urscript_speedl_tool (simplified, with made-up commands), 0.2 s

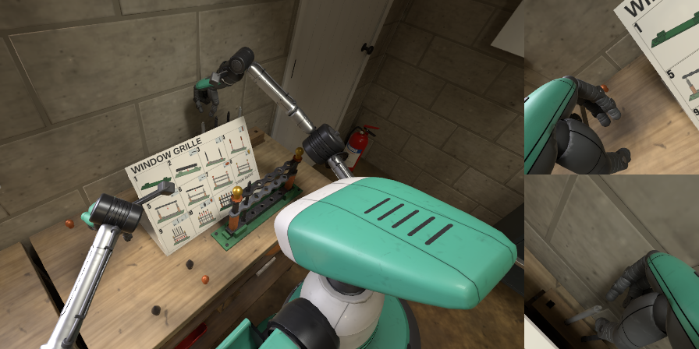R -106 527 774, 0 100 -4, -89 2 47, 12, tips 15 28 124, 15 66 125, 6 43 74, -10 40 66, -21 39 60. L -245 602 359, 1 100 1, 71 1 -70, 35, tips 15 -22 124, 24 -72 125, 6 -72 125, -10 -40 66, -22 -39 59. Base. Camera 815, 11 71 69, 99 -15 0

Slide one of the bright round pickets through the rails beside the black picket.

right: speedl(in_tool([-0.042, 0.059, 0.079, -0.02, -0.03, 0.06]), a=5)
right: rq_move(223)
right: set_thumb([0.000, 0.000, 0.000])
right: set_index([0.000, 0.000, 0.000])
right: set_middle([0.000, 0.000, 0.000])
right: set_ring([0.000, 0.000, 0.000])
right: set_little([0.000, 0.000, 0.000])
left: speedl(in_tool([0.000, 0.000, 0.000, 0.00, 0.00, 0.00]), a=5)
left: rq_move(162)
left: set_thumb([0.000, 0.000, 0.000])
left: set_index([0.000, 0.000, 0.000])
left: set_middle([0.000, 0.000, 0.000])
left: set_ring([0.000, 0.000, 0.000])
left: set_little([0.000, 0.000, 0.000])
set_base([0.000, 0.000, 0.00])
